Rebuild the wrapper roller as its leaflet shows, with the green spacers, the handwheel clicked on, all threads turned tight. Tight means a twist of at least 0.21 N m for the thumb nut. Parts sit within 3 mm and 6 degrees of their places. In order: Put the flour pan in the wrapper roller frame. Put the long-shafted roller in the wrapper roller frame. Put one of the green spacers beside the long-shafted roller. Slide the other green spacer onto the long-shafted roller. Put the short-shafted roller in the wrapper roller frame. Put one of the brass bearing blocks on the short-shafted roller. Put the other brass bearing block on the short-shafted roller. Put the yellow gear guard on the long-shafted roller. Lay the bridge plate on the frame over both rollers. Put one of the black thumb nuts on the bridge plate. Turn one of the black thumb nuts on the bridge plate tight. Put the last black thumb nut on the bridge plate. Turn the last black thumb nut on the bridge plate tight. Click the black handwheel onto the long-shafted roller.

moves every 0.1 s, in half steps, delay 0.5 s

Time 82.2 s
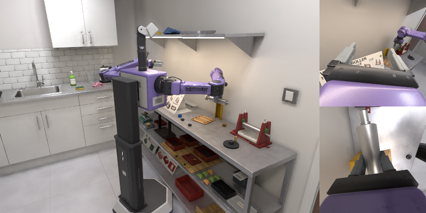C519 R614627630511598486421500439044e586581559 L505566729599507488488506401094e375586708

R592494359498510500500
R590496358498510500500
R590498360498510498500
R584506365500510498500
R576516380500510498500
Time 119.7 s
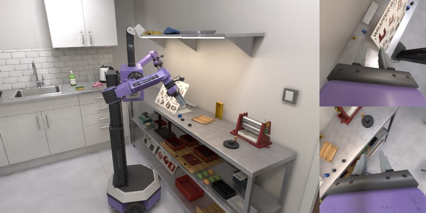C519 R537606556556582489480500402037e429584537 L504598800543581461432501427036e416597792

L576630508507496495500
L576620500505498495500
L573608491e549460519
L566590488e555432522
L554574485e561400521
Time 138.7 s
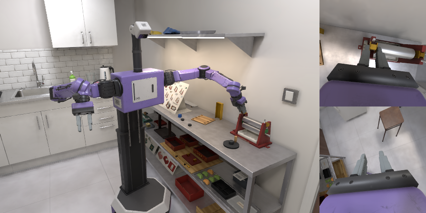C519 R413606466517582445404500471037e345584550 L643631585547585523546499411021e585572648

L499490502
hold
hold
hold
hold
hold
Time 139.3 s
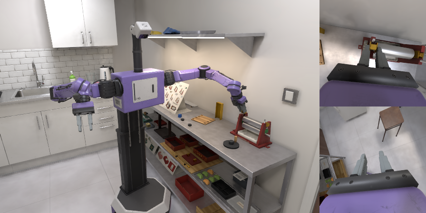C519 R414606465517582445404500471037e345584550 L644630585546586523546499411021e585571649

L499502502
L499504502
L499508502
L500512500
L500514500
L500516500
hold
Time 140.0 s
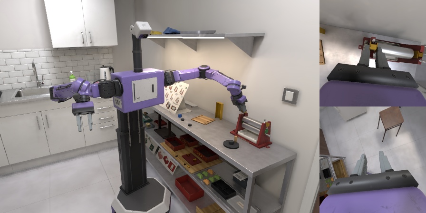C519 R414606465517582445404500471037e345584550 L644629585546586523546499411021e585571649

hold
hold
hold
L499506502
L497512503
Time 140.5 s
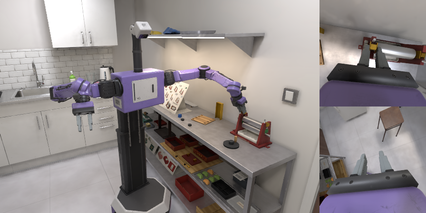C519 R414606465517582445404500471037e345584550 L644632585546586523546499411021e585572649

L499516504
L499518504
L499518504
L497518503
L497514503
hold
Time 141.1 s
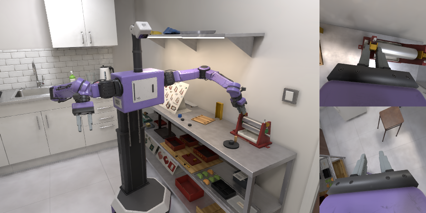C519 R414606465517582445404500471037e345584550 L643633585546586523546499411021e585572649

hold
hold
L499498502500500500500
hold
hold
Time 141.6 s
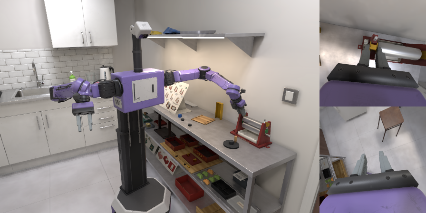C519 R414606465517582445404500471037e345584550 L643636585546586522546499411021e585573649

hold
L499498502
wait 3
L499498502500500500516
hold
hold
L500500500
hold
L500488500
L500464503
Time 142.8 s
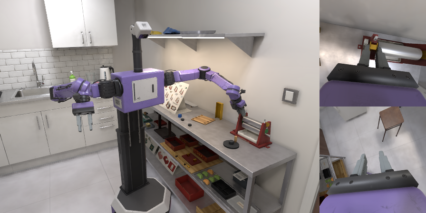C519 R414606465517582445404500471037e345584550 L643637585546586522546499411023e585573649

L499440507502510501500
L497424513502526501500
L494428519502546501500
L495442524502564501500
L494458529500576503500
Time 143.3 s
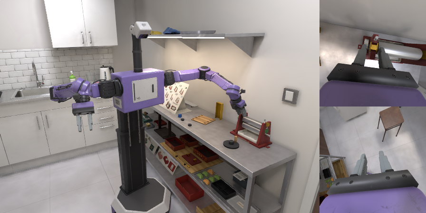C519 R414606465517582445404500471037e345584550 L643636585546586522546499411037e585573649

L491468529500582503500
L488474529502582501500
L488478526502578501500
L490482523502566501500
L491486519500554500500
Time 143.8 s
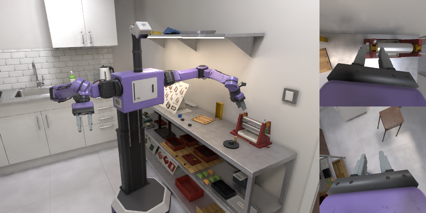C519 R413606465517582445404500471037e345584550 L643624588549586513527500404037e583573658

L494490513500538500500
hold
hold
hold
hold
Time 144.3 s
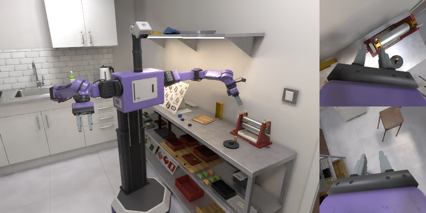C519 R413606465517582445404500471037e345584550 L641619593547587488474501404037e575581673

hold
hold
hold
Le502490501
hold
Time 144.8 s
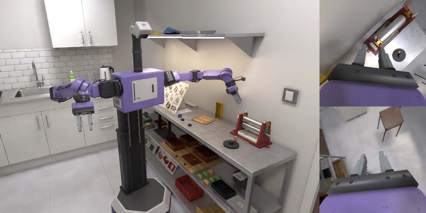C519 R414606465517582445404500471037e345584550 L640617595545587480458501409037e573584677

Re497496500 Le499482502
hold
hold
hold
hold
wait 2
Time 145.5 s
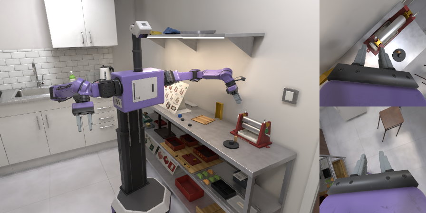C519 R414606465517582445404500471037e345583551 L640617595545587480458500409037e572582677

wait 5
L498498509502512501506
L495494515505526504518
L490492523506542505500
L485488532509556505513
L483488541510568506500
L481486547513576506509
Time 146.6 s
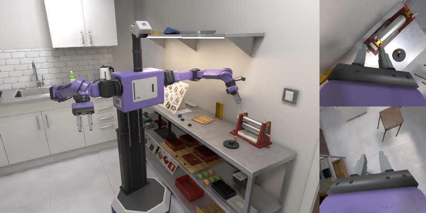C519 R414606465517582445404500471037e345583551 L640617595545587480458501409037e572581677

L480486551516578509500
L479488555522580508504
L478490563525580508500
L477494567529578509500
L477496573533576507500
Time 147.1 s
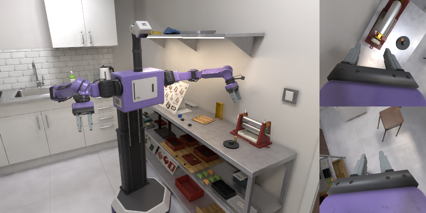C519 R414606465517582445404500471037e345583551 L638616601533590472431503428077e569583681

L476498577537576506500
L478500581537574503500
L476500583537576500500
L478502587535576499500
L480504588535576496500
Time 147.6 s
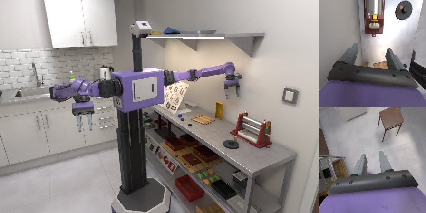C519 R414606465517582445404500471037e345583551 L634614613513596474403507475081e568583683

L481506589532578493500
L481508589529578491500
L481516592526578488500e440492548
L481528592523578488500
L482552588522568490500
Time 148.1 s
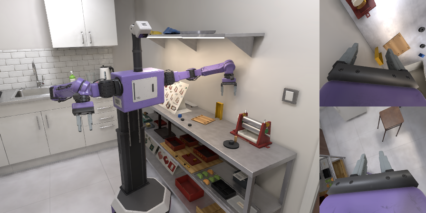C519 R414606465517582445404500471037e345583551 L629614629504600493404506528081e566582685

L483572578517556493500
L486578559512540495500
L490568539505526497500
L495546522
hold
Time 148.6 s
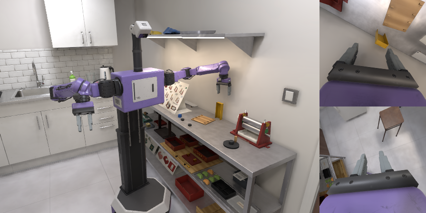C519 R414606465517582445404500471037e345583551 L626617647513599507432503573081e556581693

hold
hold
hold
L503516503
L505532504
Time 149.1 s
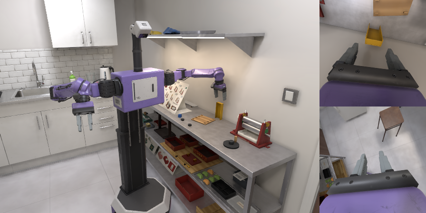C519 R414606465517582445404500471037e345583551 L624629656518598510451500587081e546583699

L506546505501500498500
L506552505
L506552505
L505548504
L503544503
L502538501
